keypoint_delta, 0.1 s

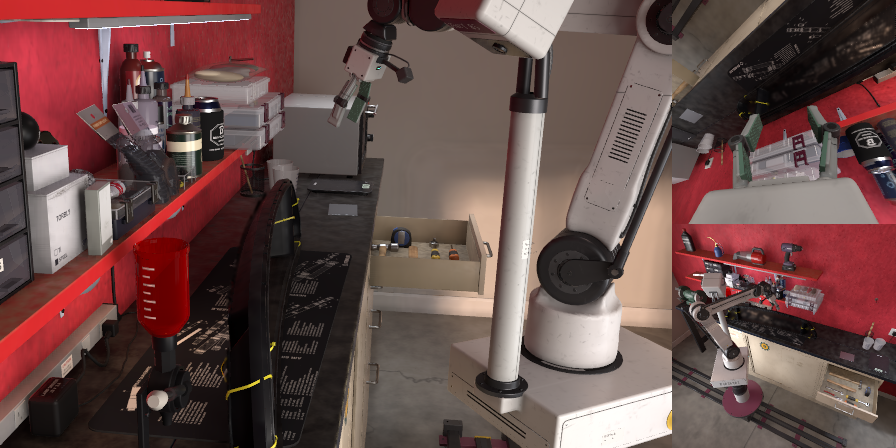R 24 220 1592, -33 92 20, -50 0 -86, 68. Base. Camera 1528, 1 27 96, 100 -3 0

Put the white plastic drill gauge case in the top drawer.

R502500500498499500498499500 B454528572
